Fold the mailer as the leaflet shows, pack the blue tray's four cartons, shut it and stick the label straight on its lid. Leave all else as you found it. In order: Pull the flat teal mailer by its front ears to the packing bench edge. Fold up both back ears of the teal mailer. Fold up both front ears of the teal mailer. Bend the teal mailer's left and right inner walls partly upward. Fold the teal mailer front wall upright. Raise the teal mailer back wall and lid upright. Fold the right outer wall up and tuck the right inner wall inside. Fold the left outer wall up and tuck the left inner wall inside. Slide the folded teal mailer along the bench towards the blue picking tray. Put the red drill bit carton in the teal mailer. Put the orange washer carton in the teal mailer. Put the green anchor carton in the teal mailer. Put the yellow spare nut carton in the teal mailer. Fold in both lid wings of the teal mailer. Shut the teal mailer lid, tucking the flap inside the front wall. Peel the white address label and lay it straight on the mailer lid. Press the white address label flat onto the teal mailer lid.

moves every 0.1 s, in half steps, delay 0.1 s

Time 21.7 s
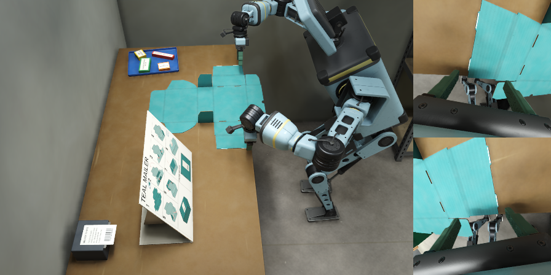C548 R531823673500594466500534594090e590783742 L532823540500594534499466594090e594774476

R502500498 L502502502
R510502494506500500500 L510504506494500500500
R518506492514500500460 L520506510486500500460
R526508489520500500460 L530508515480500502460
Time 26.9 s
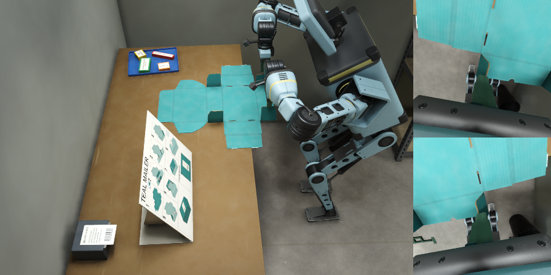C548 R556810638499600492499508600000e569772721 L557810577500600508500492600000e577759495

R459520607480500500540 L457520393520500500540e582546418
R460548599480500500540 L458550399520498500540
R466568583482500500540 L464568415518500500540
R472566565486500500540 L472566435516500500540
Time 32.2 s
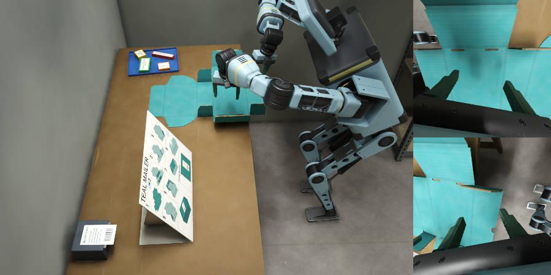C548 R548816637469595495589530535070e569760717 L511815599500600500403500523090e558760538

R516542498492536506500 L500566500500486500500
R508522500496520504500 L500550502e498516502
R502508500498508502500 L500534502e498512502
L502522500e498508502
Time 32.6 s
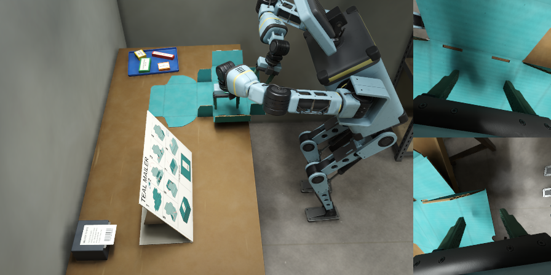C548 R553827637462593500593538501070e566764713 L511832598500600500400500499090e557765538

R498500500 Le498512498
hold
hold
hold
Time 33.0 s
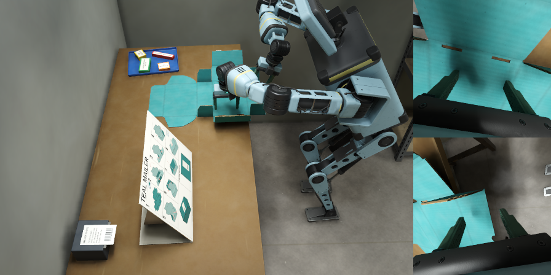C548 R553827637462592500592538500070e566764713 L511832598500600500400499499090e557766538

hold
R496502500
hold
R496502500
hold
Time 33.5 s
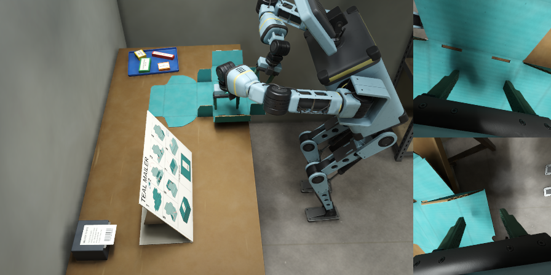C548 R553828637462592500592538500070e565764713 L511832598500600500400500499090e557766538

hold
hold
R474528499501500522500
R454552497501498544500e481526478
R460534497499498532500e488512484
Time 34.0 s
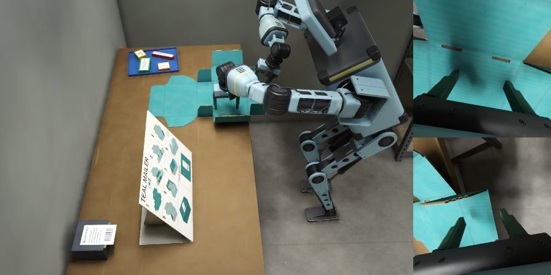C548 R549831637452588500588548501070e565766713 L511832598500600500400500499090e557766538

R472496497500498510500e502488498
R480474500500500488500e512474512 Le496510498
R484460502501500474500
R474452501499500468500
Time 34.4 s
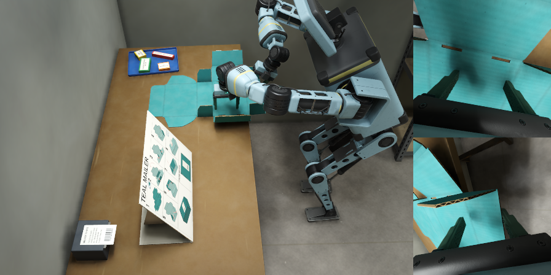C548 R544830636450587500587550502070e564765711 L511832598499600500400499499090e557766538

R466458497499500466500
R454460497499500466500
R444468497499500464500
R438480496499502466500
